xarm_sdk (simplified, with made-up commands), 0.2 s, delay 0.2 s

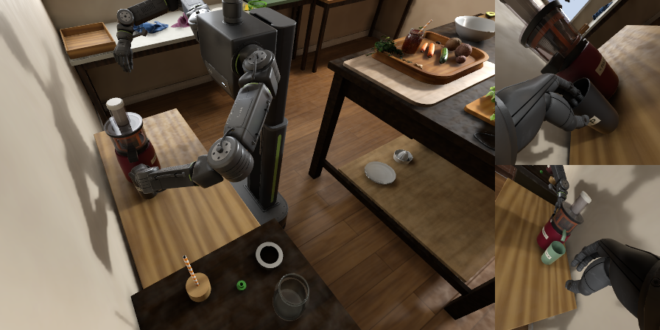R 370 -400 310, 9 12 -99, 57 81 15, 24, tips 12 21 105, 20 58 105, 5 58 105, -8 33 56, -18 33 50. L 494 91 117, 4 -28 -96, -18 94 -29, 25, tips 12 -21 104, 20 -58 105, 5 -58 105, -9 -34 56, -18 -33 50. Base. Camera 501 835 887, -35 -58 -73, -86 51 0
right.set_servo_cartesian([370.4, -400.3, 310.2, 171.6, 0.3, 145.1])
right.set_gripper_position(257)
right.move_thumb(12.1, 20.8, 104.8)
right.move_index(20.0, 57.9, 104.9)
right.move_middle(5.4, 57.8, 105.1)
right.move_ring(-8.0, 33.4, 55.7)
right.move_little(-17.7, 32.6, 49.9)
left.set_servo_cartesian([493.6, 90.8, 116.6, -163.4, -0.8, -169.6])
left.set_gripper_position(258)
left.move_thumb(12.1, -20.8, 104.1)
left.move_index(20.4, -58.0, 105.5)
left.move_middle(4.9, -57.9, 105.5)
left.move_ring(-8.6, -33.8, 55.6)
left.move_little(-18.3, -32.6, 50.0)
base.move(0.0, 0.0, 0.0)

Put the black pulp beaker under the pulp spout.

right.set_servo_cartesian([370.3, -400.4, 310.2, 171.6, 0.4, 145.1])
right.set_gripper_position(258)
right.move_thumb(12.1, 20.5, 104.8)
right.move_index(19.8, 58.7, 105.6)
right.move_middle(6.2, 57.7, 105.0)
right.move_ring(-7.9, 33.4, 55.1)
right.move_little(-17.9, 32.8, 49.2)
left.set_servo_cartesian([461.7, 131.8, 187.6, -163.5, -0.9, -170.0])
left.set_gripper_position(255)
left.move_thumb(12.0, -20.4, 104.0)
left.move_index(20.3, -57.4, 105.5)
left.move_middle(4.1, -57.2, 105.4)
left.move_ring(-8.6, -33.7, 55.6)
left.move_little(-18.1, -32.6, 50.0)
